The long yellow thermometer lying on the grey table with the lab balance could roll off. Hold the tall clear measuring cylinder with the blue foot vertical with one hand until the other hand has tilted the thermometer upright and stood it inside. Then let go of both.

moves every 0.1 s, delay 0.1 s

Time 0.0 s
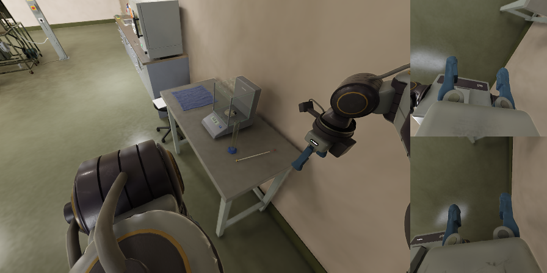C545 R564587313500600500589500545072e552535256 L485578266500600500589500545072e471534204

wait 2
Le496497495
hold
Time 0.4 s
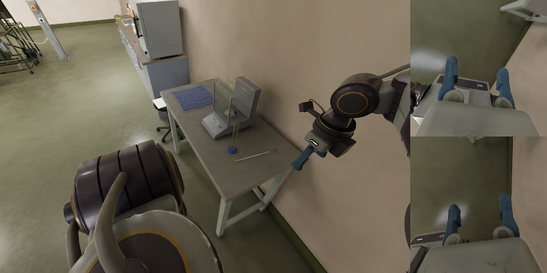C545 R564587313500600500589500545072e552535256 L485578266500600500589500545072e471534204

Le493495490
hold
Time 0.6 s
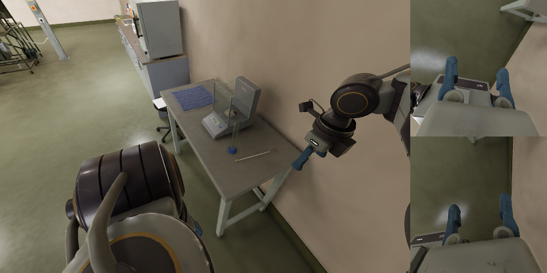C545 R564587313500600500589500545072e552535256 L485578266500600500589500545072e470534203

Le493496491
hold
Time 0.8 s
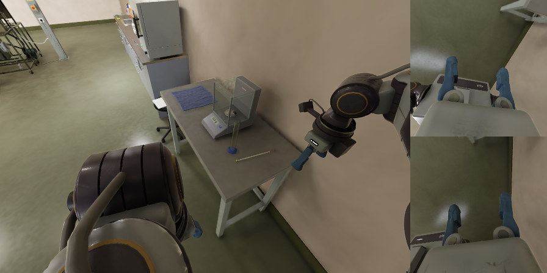C545 R564587313500600500589500545072e552535256 L485578266500600500589500545072e469533201

hold
hold
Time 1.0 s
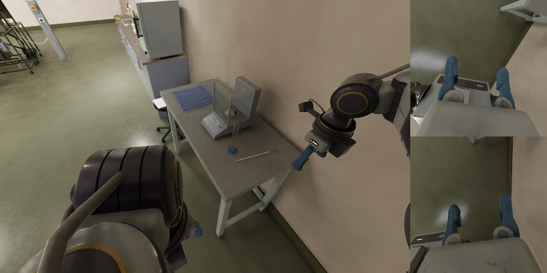C545 R564587313500600500589500545072e552535256 L485578266500600500589500545072e468532200

hold
hold
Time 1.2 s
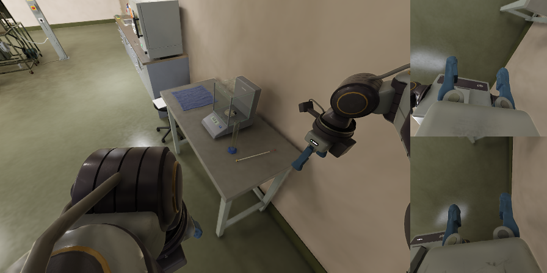C545 R564587313500600500589500545072e552535256 L485578266500600500589500545072e468532200

hold
B503499496
B508497487
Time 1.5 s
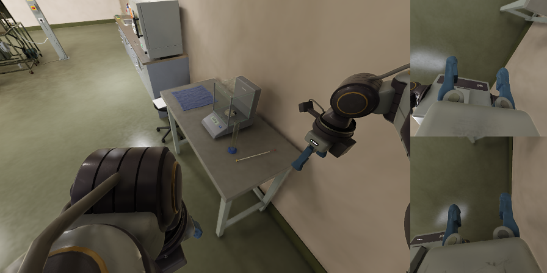C545 R564587313500600500589500545072e552535256 L485578266500600500589500545072e468532201

B516495474
B524492461
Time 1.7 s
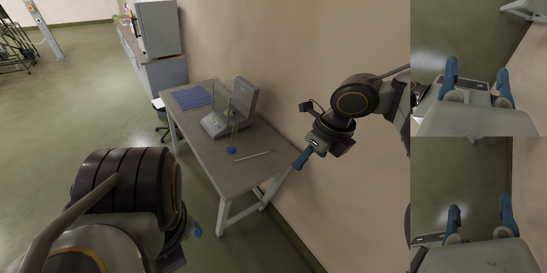C545 R567585313500600500590500544072e554533256 L487576267500600500590500544072e469531203

B531489450
B537486441
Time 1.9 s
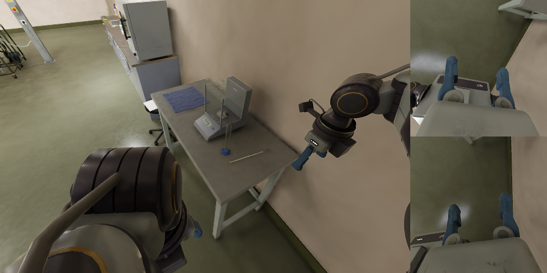C546 R571586316500600500590500543072e558534261 L491577271500600500590500543072e473531209

B541484433
B545482427
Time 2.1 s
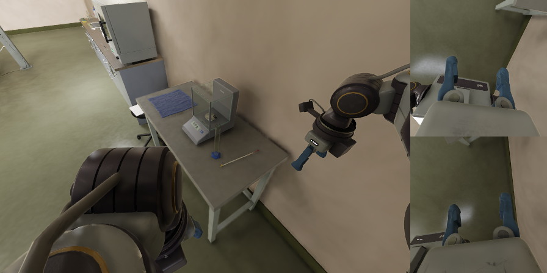C545 R568586313500600500590500544072e555534257 L488577268500600500590500544072e470531203

B547481423
B548481421
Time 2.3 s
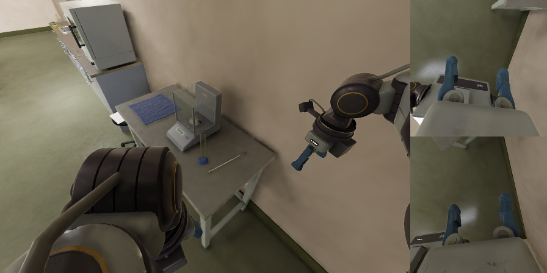C546 R574587314500600500591500542072e561535259 L493578270500600500591500542072e474532210

B547481421
B546481424
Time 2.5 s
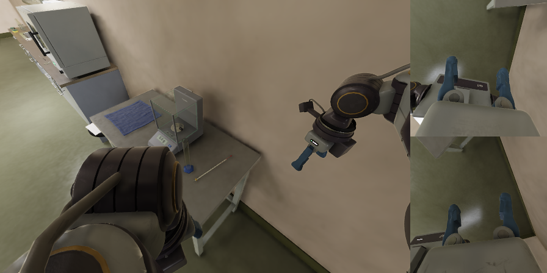C545 R569587314500600500590500543072e555535257 L489578270500600500590500543072e470533204

B544483428
B540485435
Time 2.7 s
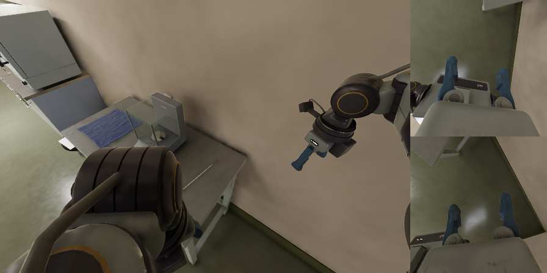C546 R570584318500600500590500543072e556532261 L489575273500600500590500543072e471530208

B534487443
B528489453
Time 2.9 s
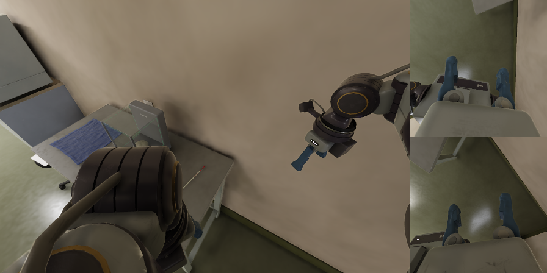C545 R564589316500600500591500542072e550537260 L483579272500600500591500542072e464534209

B522492464
B515495477
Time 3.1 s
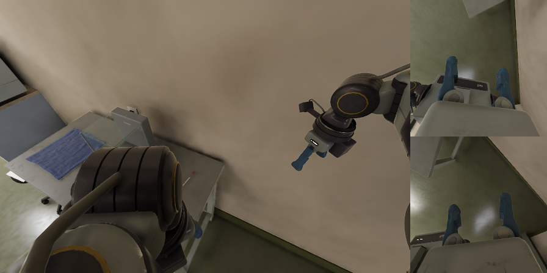C545 R568584314500600500590500544072e555532257 L488575268500600500590500544072e471529202

B507498489
hold
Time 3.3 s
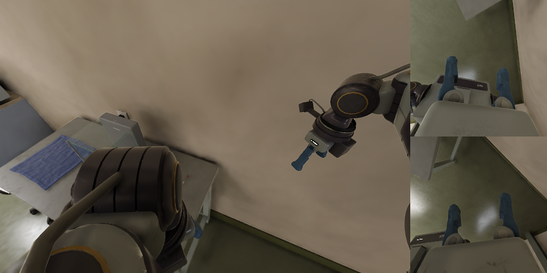C545 R567588317500600500590500544072e554536260 L488579271500600500590500545072e471533206

hold
hold
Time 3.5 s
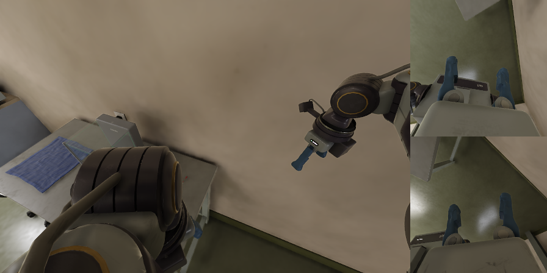C546 R563584311500600500589500546072e551532254 L485575264500600500589500546072e468530198

hold
hold
R500502500 L500502500
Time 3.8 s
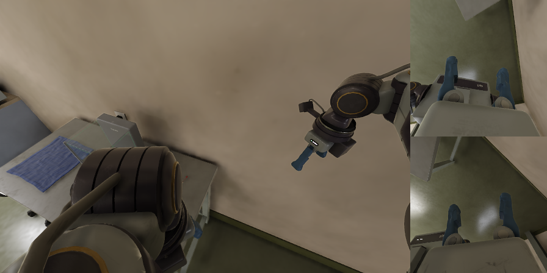C546 R563584311500600500589500546072e551532254 L485575264500600500589500546072e468530198

R500506500e500506500 L500506500e500506500
R500512500e500512500 L500512500e500513500
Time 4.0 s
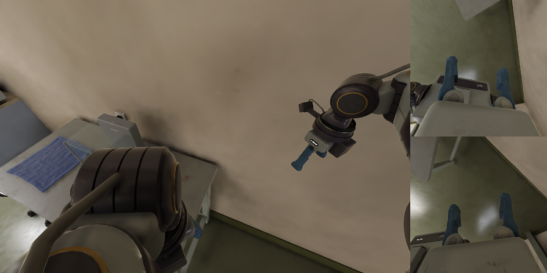C546 R563585311500600500589500546072e551533254 L485576264500600500589500546072e468530198

R500519500e501520500 L500519500e500520500
R500525500e500525500 L500525500e500525500
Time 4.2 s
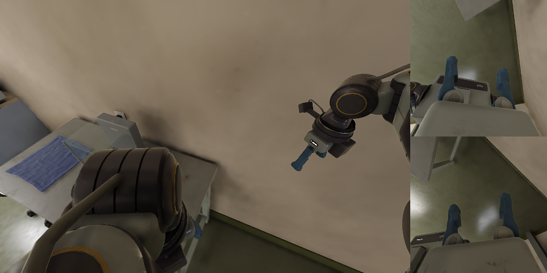C546 R563586311500600500589500546072e551534254 L485577264500600500589500546072e468531198

R500530500e497528501 L500530500e499527500
R500533500e495529501 L500532500e499528500
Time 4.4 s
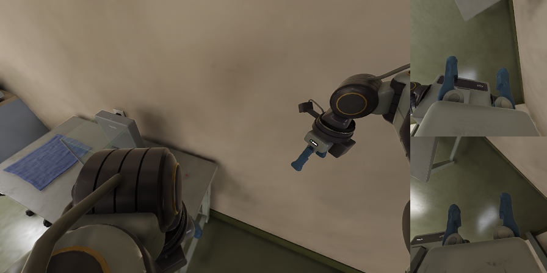C546 R562590314500600500589500546072e549538257 L483581266500600500589500546072e467535201

R500533500e495529501 L500532500e499528500
R500531500e497529500 L500531500e499528500
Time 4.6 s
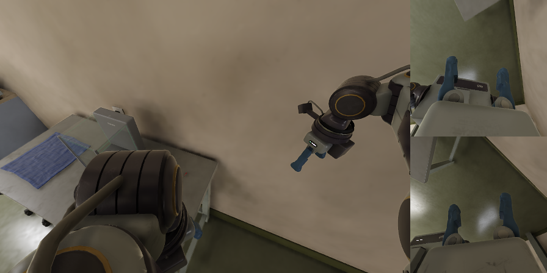C547 R566592312500600500589500546072e553539256 L488582265500600500589500546072e471535199

R500529500e499528500 L500530500e500528500
R500527500e501528500 L500527500e500528500
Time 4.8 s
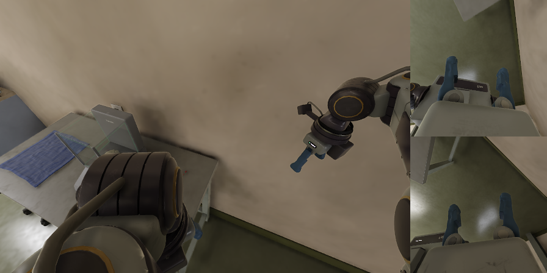C546 R565595314500600500589500546072e551542257 L486586266500600500589500546072e470539200

R500527500e501528500 L500527500e500528500
R500528500e500528500 L500528500e500528500
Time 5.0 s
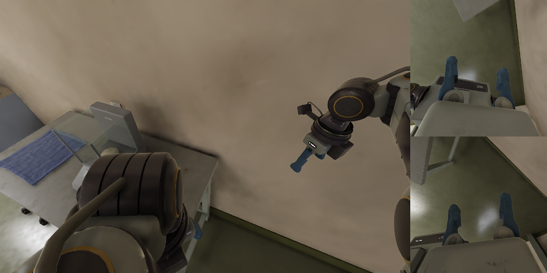C546 R567590312500600500589500545072e553536256 L488581266500600500589500545072e471532200

R500527500e500528500 L500528500e500528500
R500528500e499528500 L500528500e500528500
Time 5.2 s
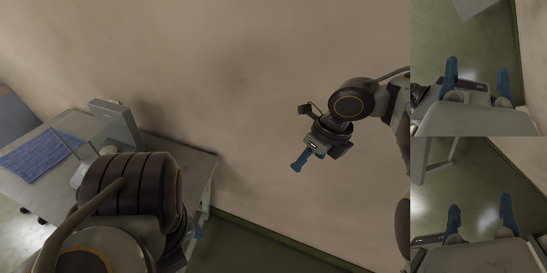C546 R566588314500600500589500546072e553534257 L488579266500600500589500546072e471531200

R500527500e501527500 L500527500e500528500
R500528500e500528500 L500528500e500528500
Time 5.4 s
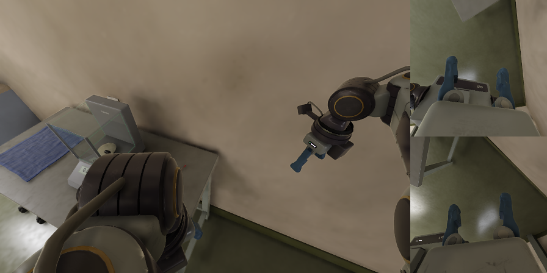C546 R563589311500600500589500546072e549536254 L484580264500600500589500546072e467533198

R500528500e500528500 L500528500e500528500
R500528500e500528500 L500528500e500528500
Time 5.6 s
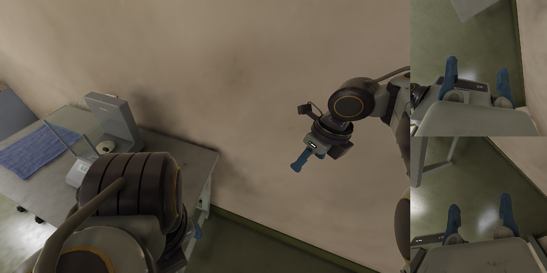C546 R562590314500600500589500546072e549537257 L484581266500600500589500546072e467534200

R500527500e500528499 L500527500e500528500
R500528500e500528500 L500528500e500528500
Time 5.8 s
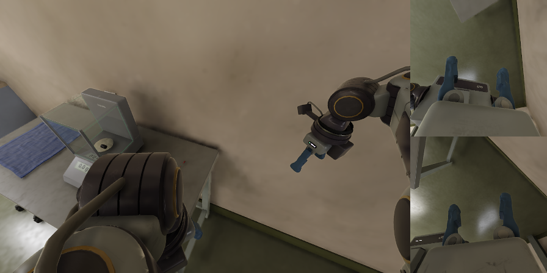C547 R564592310500600500589500546072e550539253 L485583263500600500589500546072e468535197

R500527500e500528500 L500527500e500528500
R500527500e501527500 L500527500e500528500
